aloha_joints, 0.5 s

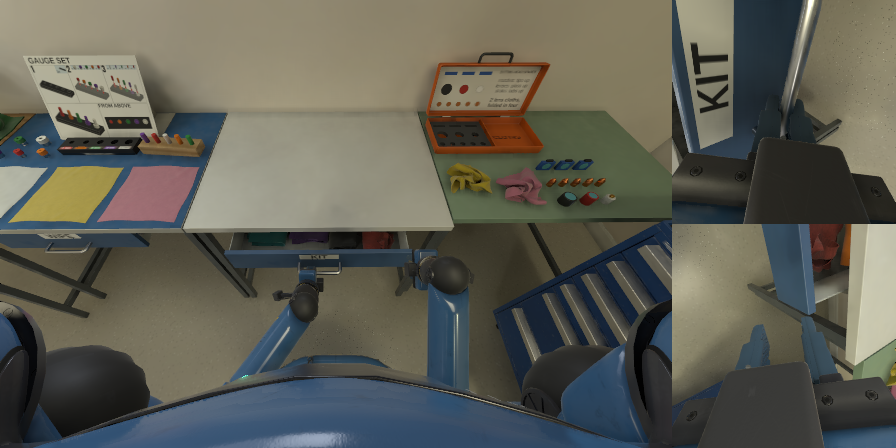R joints 1 -17 141 1 -94 -91, 400 -217 840, 48 0 -87, 87 0 48, 36. L joints -33 -18 107 -31 -52 -45, 444 84 695, 72 1 -69, -69 -1 -72, 12. Torso joints 585. Base. Head 0 56. Camera 100 1 1499, 56 0 -83, 0 -100 0
[-0.582, -0.306, 1.860, -0.535, -0.913, -0.785, 0.13, 0.015, -0.303, 2.457, 0.011, -1.648, -1.586, 0.38, 0.585, 0.000, 0.000, 0.000, -0.001, 0.978]

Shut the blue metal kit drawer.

[-0.526, -0.238, 1.763, -0.577, -0.796, -0.789, 0.09, 0.018, -0.302, 2.455, 0.013, -1.648, -1.588, 0.38, 0.585, 0.000, 0.000, 0.000, -0.003, 0.978]
